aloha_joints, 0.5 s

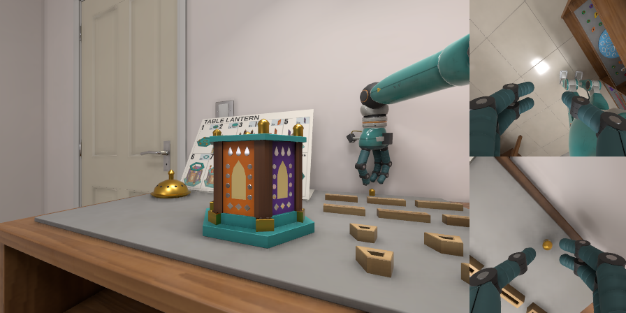R joints 106 83 -87 38 -77 84 -111, 559 -649 59, 10 -9 -99, -2 -100 9, 30, tips 0 -24 146, 12 23 146, -12 23 147. L joints 155 106 -92 122 -54 110 -37, 327 324 235, 0 0 -100, 0 -100 0, 35, tips 0 27 145, 12 -25 146, -12 -25 146. Torso joints 403. Base. Head -25 0. Camera 180 -37 123, 91 -42 0, -42 -91 0
[2.702, 1.842, -1.598, 2.134, -0.937, 1.921, -0.642, 0.28, 0.000, 0.027, 0.145, 0.012, -0.025, 0.146, -0.012, -0.025, 0.146, 1.841, 1.453, -1.513, 0.666, -1.344, 1.465, -1.931, 0.24, 0.000, -0.024, 0.146, 0.012, 0.023, 0.146, -0.012, 0.023, 0.147, 0.403, 0.000, 0.000, 0.000, -0.430, 0.000]

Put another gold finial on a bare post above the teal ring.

[2.702, 1.843, -1.598, 2.134, -0.937, 1.921, -0.642, 0.28, 0.000, 0.027, 0.145, 0.012, -0.026, 0.146, -0.012, -0.026, 0.146, 1.774, 1.456, -1.508, 0.712, -1.323, 1.400, -1.896, 0.12, 0.000, -0.019, 0.145, 0.012, 0.019, 0.146, -0.012, 0.019, 0.146, 0.403, 0.000, 0.000, 0.000, -0.429, 0.000]
